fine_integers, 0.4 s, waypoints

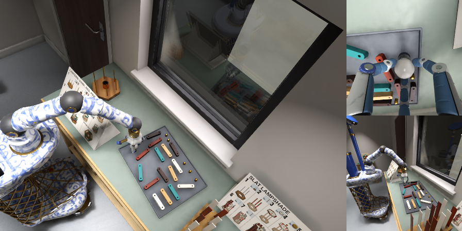R 495 -344 64, 1 0 -100, 71 70 0, 40, tips 0 -28 146, 25 14 146, -24 14 146. Base. Camera 64 -828 1423, 47 30 -83, 71 -69 15
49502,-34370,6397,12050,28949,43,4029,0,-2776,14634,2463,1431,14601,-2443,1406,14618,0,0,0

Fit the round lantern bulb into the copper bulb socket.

49509,-34372,7008,12114,28909,-3,2348,0,-1423,14062,811,460,13840,-690,434,13856,25,-10,2
